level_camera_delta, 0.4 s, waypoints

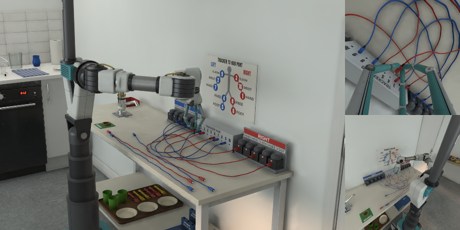R 119 740 2228, 5 99 12, -76 -4 65, 8, tips 0 -15 198, 5 5 198, -8 5 198. Base. Camera 838, 0 29 96, 100 0 0

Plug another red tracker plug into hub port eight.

R581521437500512499492t500512496i496490497m500494499 B500500500
